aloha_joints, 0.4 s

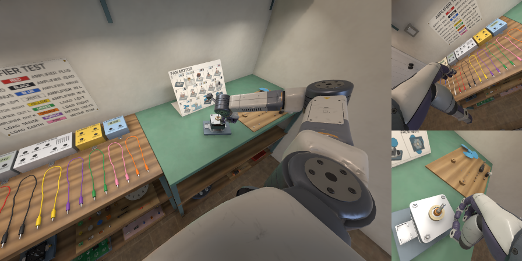R joints 88 78 -110 108 49 -84 128, 465 -516 81, 11 3 -99, 5 -100 -2, 0, tips 18 35 106, 21 55 108, 6 43 69, -9 40 61, -21 39 56. L joints 94 96 -55 127 94 -90 31, 380 400 385, 0 0 -100, -100 0 0, 96, tips 15 12 123, 21 -106 124, 4 -106 125, -13 -107 122, -28 -104 102. Torso joints 700. Base. Camera 114 -47 612, 55 -40 -73, -59 -81 0
[1.638, 1.678, -0.960, 2.208, 1.638, -1.565, 0.549, 1.00, 0.015, 0.012, 0.123, 0.021, -0.106, 0.124, 0.004, -0.106, 0.125, -0.013, -0.107, 0.122, -0.028, -0.104, 0.102, 1.540, 1.365, -1.921, 1.879, 0.850, -1.468, 2.241, 0.00, 0.018, 0.035, 0.106, 0.021, 0.055, 0.108, 0.006, 0.043, 0.069, -0.009, 0.040, 0.061, -0.021, 0.039, 0.056, 0.700, 0.000, 0.000, 0.000]

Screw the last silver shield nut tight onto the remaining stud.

[1.641, 1.675, -0.957, 2.206, 1.640, -1.571, 0.550, 1.00, 0.015, 0.012, 0.123, 0.021, -0.106, 0.124, 0.004, -0.106, 0.125, -0.013, -0.107, 0.122, -0.028, -0.104, 0.102, 1.513, 1.153, -1.837, 1.511, 1.348, -1.768, 2.836, 0.00, 0.018, 0.042, 0.102, 0.021, 0.047, 0.104, 0.006, 0.043, 0.065, -0.010, 0.041, 0.057, -0.021, 0.040, 0.053, 0.699, 0.000, 0.000, 0.000]
